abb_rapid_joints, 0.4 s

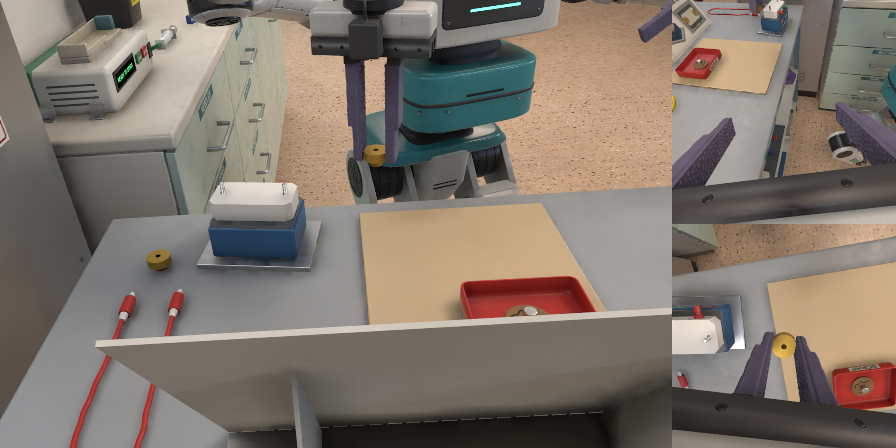R joints 116 56 -93 84 -77 109 -114, 477 -359 142, 0 -1 -100, 58 82 0, 27. L joints 74 48 -44 94 124 -87 141, 451 111 188, -9 -82 -56, -100 4 9, 128. Torso joints 239. Camera 1065 -590 449, -80 24 -55, 32 95 -6
T_ROB_R: MoveAbsJ [115.9,55.5,-93.2,84.3,-77.2,109.3,-114.3], vmax, fine, tool0;
T_ROB_R: g_MoveTo 27.0;
T_ROB_L: MoveAbsJ [74.4,48.1,-44.4,93.6,124.4,-86.9,141.4], vmax, fine, tool0;
T_ROB_L: g_MoveTo 128.0;
Set_torso [239.1];

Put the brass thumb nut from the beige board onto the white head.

T_ROB_R: MoveAbsJ [118.3,65.6,-93.4,84.0,-80.3,113.6,-149.3], vmax, fine, tool0;
T_ROB_R: g_MoveTo 17.2;
T_ROB_L: MoveAbsJ [74.5,48.1,-44.4,93.6,124.4,-86.9,141.5], vmax, fine, tool0;
